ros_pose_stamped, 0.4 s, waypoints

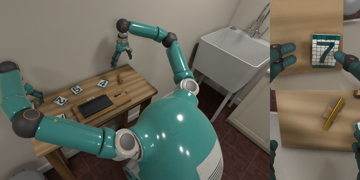R 532 -142 108, 0 -1 -100, 0 100 -1, 126, tips 0 -75 146, 12 74 147, -12 74 147. L 620 405 30, 0 -1 -100, 30 95 -1, 62, tips 0 40 139, 12 -39 140, -12 -39 140. Base. Camera -91 422 715, 46 -53 -71, -70 -71 8
right_pose: {position: {x: 0.5320, y: -0.1421, z: 0.1081}, orientation: {x: 0.000, y: -1.000, z: 0.004, w: 0.001}}
right_gripper: {position: 0.1261}
right_thumb: {thumb_x: 0.0000, thumb_y: -0.0749, thumb_z: 0.1456}
right_index: {index_x: 0.0115, index_y: 0.0736, index_z: 0.1467}
right_middle: {middle_x: -0.0115, middle_y: 0.0736, middle_z: 0.1467}
left_pose: {position: {x: 0.6201, y: 0.4050, z: 0.0299}, orientation: {x: 0.153, y: 0.988, z: -0.005, w: 0.003}}
left_gripper: {position: 0.0622}
left_thumb: {thumb_x: 0.0000, thumb_y: 0.0402, thumb_z: 0.1394}
left_index: {index_x: 0.0115, index_y: -0.0390, index_z: 0.1402}
left_middle: {middle_x: -0.0115, middle_y: -0.0390, middle_z: 0.1402}
base: {forward: 0.0000, left: 0.0000, turn_left: 0.000}

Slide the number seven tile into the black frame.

right_pose: {position: {x: 0.5315, y: -0.1421, z: 0.1075}, orientation: {x: 0.000, y: -1.000, z: 0.000, w: 0.000}}
left_pose: {position: {x: 0.6310, y: 0.4163, z: 0.0302}, orientation: {x: 0.150, y: 0.989, z: -0.003, w: 0.007}}
left_gripper: {position: 0.0636}
left_thumb: {thumb_x: 0.0000, thumb_y: 0.0405, thumb_z: 0.1394}
left_index: {index_x: 0.0115, index_y: -0.0393, index_z: 0.1402}
left_middle: {middle_x: -0.0115, middle_y: -0.0393, middle_z: 0.1402}
base: {forward: 0.0004, left: 0.0001, turn_left: 0.000}
